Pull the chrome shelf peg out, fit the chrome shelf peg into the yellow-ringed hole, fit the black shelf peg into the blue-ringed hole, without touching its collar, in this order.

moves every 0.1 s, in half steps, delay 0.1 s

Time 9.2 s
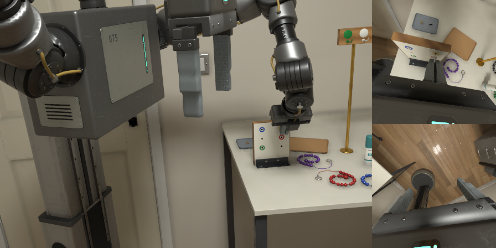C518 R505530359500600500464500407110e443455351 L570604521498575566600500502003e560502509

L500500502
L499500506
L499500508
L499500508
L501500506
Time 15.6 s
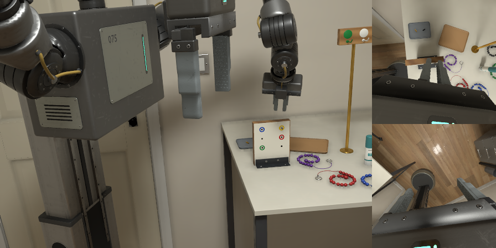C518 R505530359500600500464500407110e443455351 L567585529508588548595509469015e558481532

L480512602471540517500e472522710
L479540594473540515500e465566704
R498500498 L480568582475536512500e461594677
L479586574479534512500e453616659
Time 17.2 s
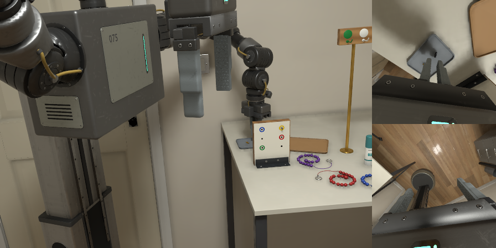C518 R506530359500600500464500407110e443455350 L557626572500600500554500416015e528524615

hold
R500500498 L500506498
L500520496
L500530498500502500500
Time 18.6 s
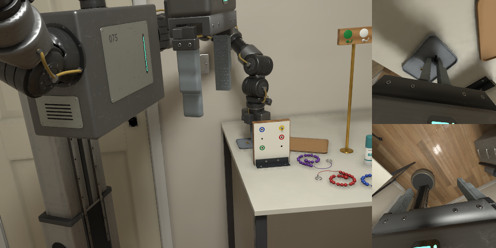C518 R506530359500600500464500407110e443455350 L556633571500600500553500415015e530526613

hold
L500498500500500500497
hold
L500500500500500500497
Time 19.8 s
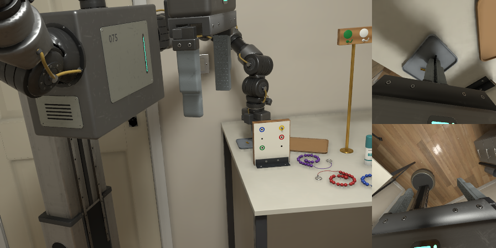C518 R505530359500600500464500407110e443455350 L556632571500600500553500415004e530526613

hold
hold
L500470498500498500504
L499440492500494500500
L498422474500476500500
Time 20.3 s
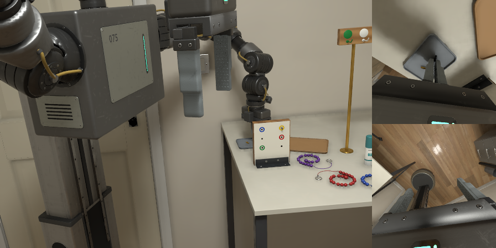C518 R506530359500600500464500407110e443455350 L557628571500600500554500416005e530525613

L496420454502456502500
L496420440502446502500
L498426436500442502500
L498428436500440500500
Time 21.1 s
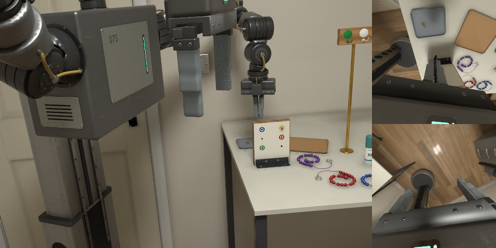C518 R505530359500600500464500407110e443455351 L555597548501600500596499473004e539512604

L495440408500452502500e550426415
L496462392500468500500e557440398
L495488382500484500500
L492524398
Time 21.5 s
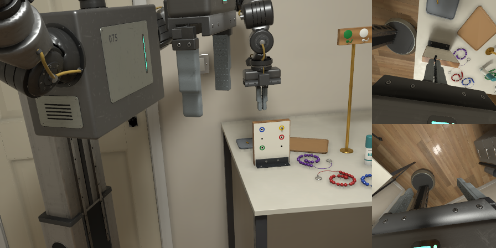C518 R505530359500600500464500407110e443455351 L554587529501600501600499502004e550497587

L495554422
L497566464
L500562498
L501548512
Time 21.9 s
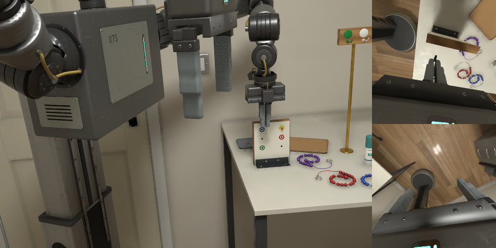C518 R506530358500600500464500407110e443455351 L554597515500600502600500503004e559501569

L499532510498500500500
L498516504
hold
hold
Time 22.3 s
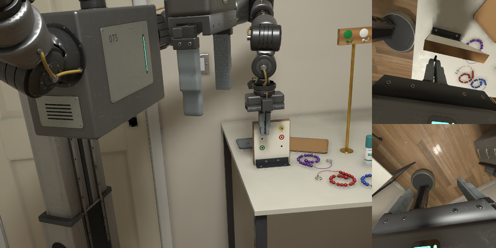C518 R505530359500600500464500407110e443455351 L553603517500600500600500503004e560507570

hold
hold
L501498506492500499500
L501498510484500500500
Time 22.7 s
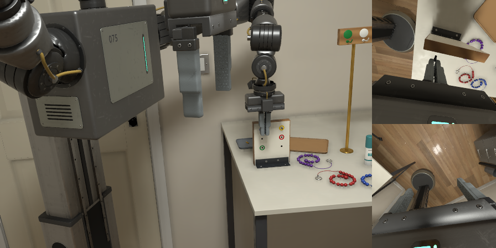C518 R506530359500600500464500407110e443455351 L554603517500600499600500503004e560507572

L499496512480500500500
L499496512480500500500
L499498508484500500500
L500498504490500499500
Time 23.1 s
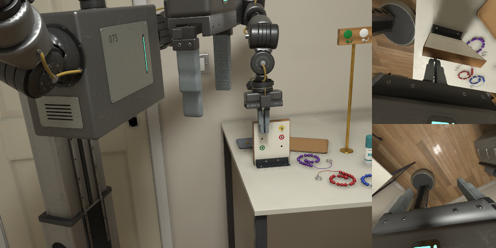C518 R505530359500600500464500407110e443455351 L554603519500599487600500503004e555509582

hold
hold
L500500500
hold
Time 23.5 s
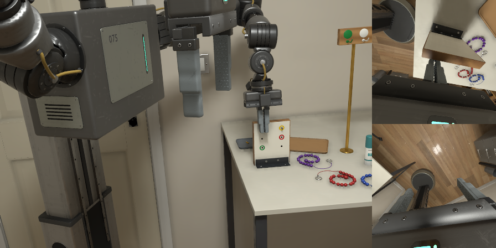C518 R505530359500600500464500407110e443455351 L554602519501599484600500503004e553511587

hold
hold
L498500502
L498500504
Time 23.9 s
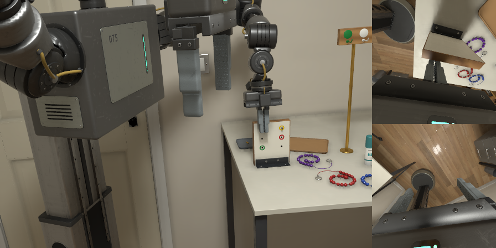C518 R505530359500600500464500407110e443455351 L554602520501599484600500503004e553511587

L499500506
L501500506
L501500506
L501500508498500500500
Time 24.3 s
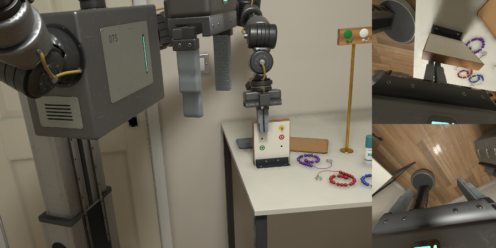C518 R505530359500600500464500407110e443455351 L553602520501599484600500503004e552511588

L501500508494500501500
L501500508492500499500
L499500508494502499500
L499502508500504500500
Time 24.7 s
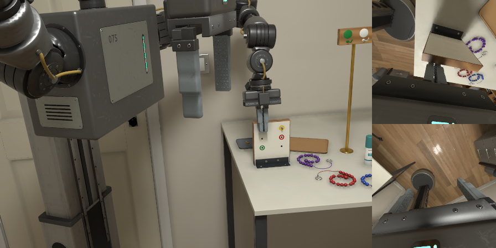C518 R505530359500600500464500407110e443455351 L553602521501598479600500503004e550512592

L499502510508502501500
L501504510516500500500
L501504510518498500500
L501502508516496500500
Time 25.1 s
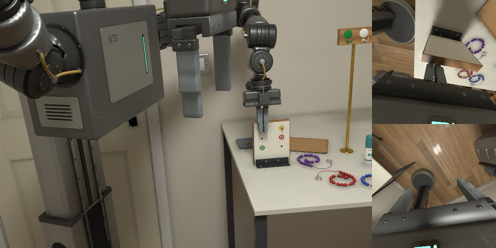C518 R505530359500600500464500407110e443455351 L553603521500599484600500502004e551511590

L501502510512494501500
hold
L501500510
hold
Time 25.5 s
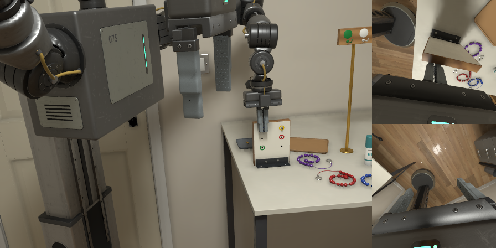C518 R505530358500600500464500407110e443455351 L553603522500599490600500504004e554510585

L499500510502504500500
hold
L501500506
hold
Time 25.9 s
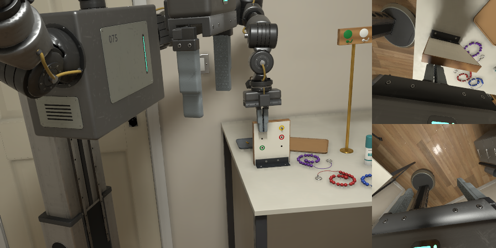C518 R505530359500600500464500407110e443455351 L553603522500600490600500503004e553510585

hold
L500500502
L500500498
hold
L500500500
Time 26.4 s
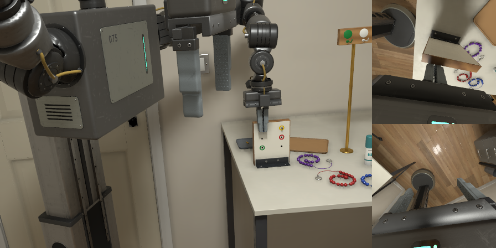C518 R505530359500600500464500407110e443455351 L553603522500600491600500503004e554510584

hold
R498500498
hold
hold
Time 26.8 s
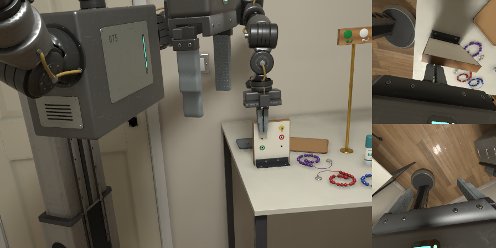C518 R505530359500600500464500407110e443455350 L553603522500600491600500503004e554510584

hold
L500500500500500500511
hold
hold
hold
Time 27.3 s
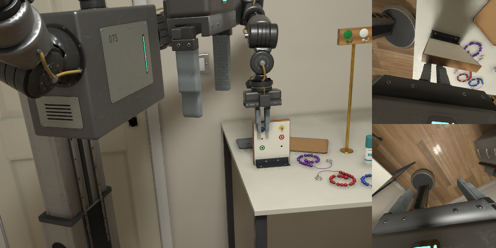C518 R505530359500600500464500407110e443455350 L553603522500600491600500503015e554510584

R502500502
hold
hold
hold
L500498476502498500500
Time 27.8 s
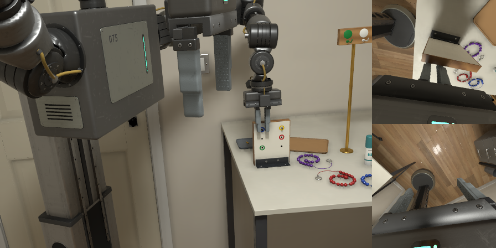C518 R506530359500600500464500407110e443455351 L553603522500600491600500503015e554510584

L501496450508498499500
L503486427524500500500
L502474419540500502500e547440301
R499502494 L501468430548500501500e526426289
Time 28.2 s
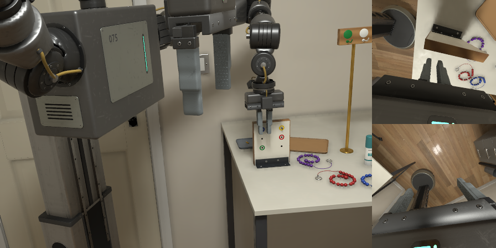C518 R506529360500600499464499407110e443455351 L554601512500600502600500503015e563503558

L499468450546500500500e500434313
L498474474536500501500e485450365
L499480492528500501500e483468401
L500486500518500500500e486480439
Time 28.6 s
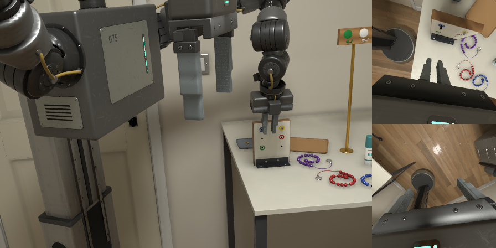C518 R505530358500600500464500407110e443455351 L554596502499596529600500504015e563494532

L502492500512500501500e490486459
L502496498
R500502496 L500498496502502500500
hold
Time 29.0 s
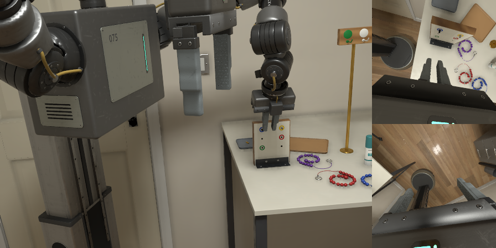C518 R506530359500600500464499407110e443455351 L554593502498592539600500504015e561490522

hold
hold
hold
L500500502
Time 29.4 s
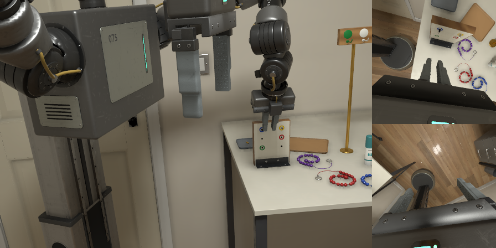C518 R505530359500600500464500407110e443455350 L554593502499592539600500503015e560490522

L502500502
hold
hold
hold
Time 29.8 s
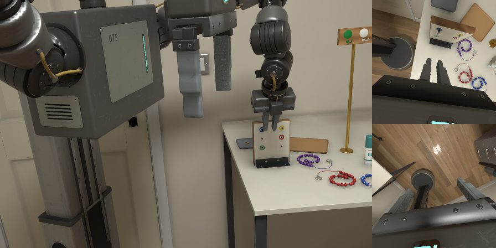C518 R505530359500600500464500407110e443455350 L554593502499592539600500503015e561490522

hold
hold
hold
hold
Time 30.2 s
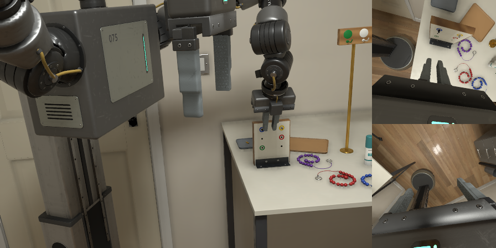C518 R505530359500600500464500407110e443455350 L554593502499592539600500503015e561490522

hold
hold
hold
hold
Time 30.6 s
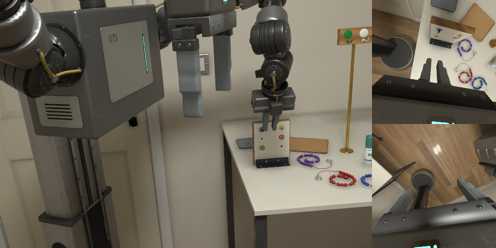C518 R505530359500600500464500407110e443455350 L554593502499592539600500503015e561490522

done
